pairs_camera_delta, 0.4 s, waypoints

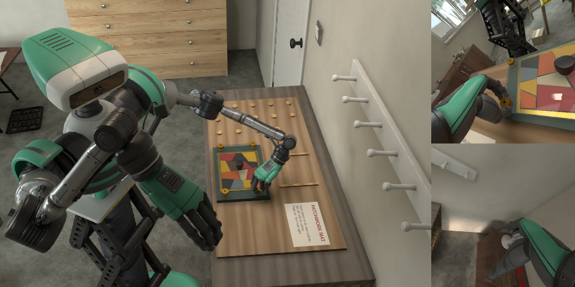R -50 144 790, 3 75 66, 89 28 -36, 96, tips 15 -12 123, 21 106 124, 4 106 125, -13 107 122, -28 104 102. L 176 172 1698, 0 77 64, 84 -35 42, 19, tips 17 -29 124, 24 -63 125, 7 -64 125, -10 -40 59, -21 -39 54. Base. Camera 1319, -4 -75 -66

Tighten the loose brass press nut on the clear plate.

R: position x=-1 y=+0 z=+0 rotation rx=+0.1 ry=+0.0 rz=+0.0 | L: position x=+0 y=-1 z=+0 rotation rx=+1.8 ry=+26.9 rz=+24.0 grip=-15 thumb thumb_x=-2 thumb_y=-14 thumb_z=-4 index index_x=-1 index_y=+4 index_z=-1 middle middle_x=+0 middle_y=+7 middle_z=-3 ring ring_x=-1 ring_y=-2 ring_z=-3 little little_x=+0 little_y=-1 little_z=-1 | base forward=+0 left=+0 turn_left=+0.0
